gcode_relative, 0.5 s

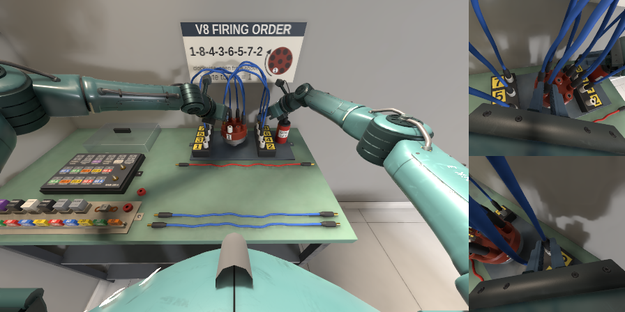R 746 -121 112, 49 59 -64, 77 -64 -1, 14. L 657 43 157, 70 -34 -63, -43 -90 1, 14. Base. Head 0 43. Camera 112 0 459, 73 0 -68, 0 -100 0

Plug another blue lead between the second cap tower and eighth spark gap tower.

T1 G91 G1 X-0.7 Y-0.5 Z-21.7 A-0.3 B0.4 C0.0 S0.0
T2 G91 G1 X-0.1 Y0.1 Z-21.3 A0.7 B1.0 C0.1 S0.0
